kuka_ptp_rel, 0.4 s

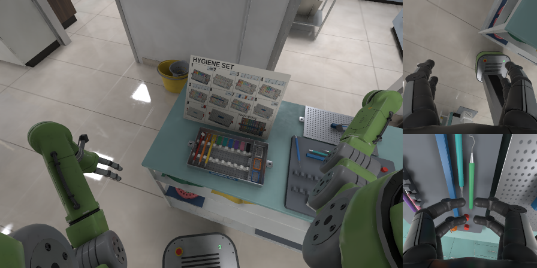R joints 48 45 1 48 125 118 113, 410 -667 928, -21 -16 -96, 91 -39 -14, 13, tips 18 -14 131, 18 14 131, -18 14 130, -18 -14 130. L joints 25 -36 75 74 62 -151 128, 382 333 988, 0 0 -100, 0 -100 0, 126, tips 18 74 147, 18 -74 147, -18 -74 147, -18 74 147. Torso joints 806. Base. Head -6 57. Camera 103 -10 1639, 54 -5 -84, -10 -100 0

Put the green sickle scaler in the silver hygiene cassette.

R: PTP_REL {A1 0.23, A2 2.59, A3 -2.31, A4 -3.54, A5 2.02, A6 -4.30, A7 3.66}
L: PTP_REL {A1 -0.08, A2 -0.01, A3 0.00, A4 0.00, A5 -0.03, A6 0.01, A7 0.07}
